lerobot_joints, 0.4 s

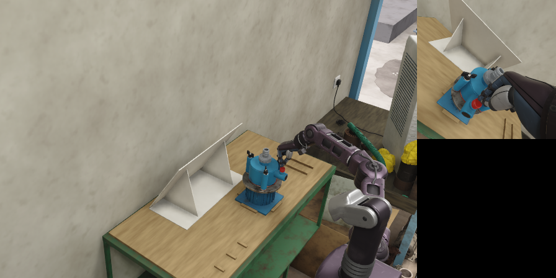R joints 110 75 -109 60 106 -58 -20, 511 -543 229, 0 0 -100, 100 1 0, 0, tips 13 41 103, 20 41 105, 4 39 103, -9 35 48, -18 35 44. Torso joints 735. Base. Camera -85 769 1238, 49 -68 -54, -79 -61 5
{"j1.pos": 110.1, "j2.pos": 75.2, "j3.pos": -108.9, "j4.pos": 59.8, "j5.pos": 105.7, "j6.pos": -57.9, "j7.pos": -20.0, "grip.pos": 0, "thumb_x.pos": 12.8, "thumb_y.pos": 41.3, "thumb_z.pos": 102.7, "index_x.pos": 20.3, "index_y.pos": 41.2, "index_z.pos": 105.2, "middle_x.pos": 4.2, "middle_y.pos": 38.9, "middle_z.pos": 103.2, "ring_x.pos": -8.7, "ring_y.pos": 35.1, "ring_z.pos": 48.3, "little_x.pos": -18.2, "little_y.pos": 34.6, "little_z.pos": 44.0, "t1.pos": 734.8, "forward.pos": 0.0, "left.pos": 0.0, "turn_left.pos": 0.0}

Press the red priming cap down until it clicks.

{"j1.pos": 120.6, "j2.pos": 78.3, "j3.pos": -103.9, "j4.pos": 63.9, "j5.pos": 98.1, "j6.pos": -71.6, "j7.pos": -16.3, "grip.pos": 69, "thumb_x.pos": 12.3, "thumb_y.pos": 3.1, "thumb_z.pos": 104.4, "index_x.pos": 21.2, "index_y.pos": 71.0, "index_z.pos": 106.6, "middle_x.pos": 5.3, "middle_y.pos": 73.0, "middle_z.pos": 105.5, "ring_x.pos": -8.7, "ring_y.pos": 35.0, "ring_z.pos": 52.8, "little_x.pos": -17.2, "little_y.pos": 32.6, "little_z.pos": 49.2, "t1.pos": 735.2, "forward.pos": 0.0, "left.pos": 0.0, "turn_left.pos": 0.0}
